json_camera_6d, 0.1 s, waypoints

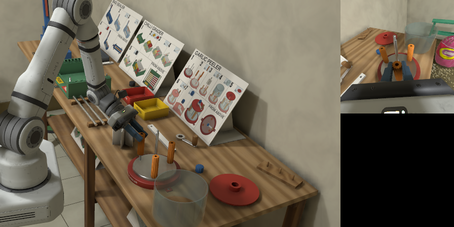R -102 81 1536, 71 69 -14, -50 36 -78, 22. Camera 933, 9 -88 -47
{"arm": {"position": [-0.102, 0.081, 1.536], "rotation": [0.492, -0.625, -0.606, -0.503, 0.364, -0.784], "gripper": 0.022}}

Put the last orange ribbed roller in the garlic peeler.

{"arm": {"position": [-0.105, 0.106, 1.548], "rotation": [0.494, -0.625, -0.605, -0.502, 0.363, -0.785], "gripper": 0.000}}
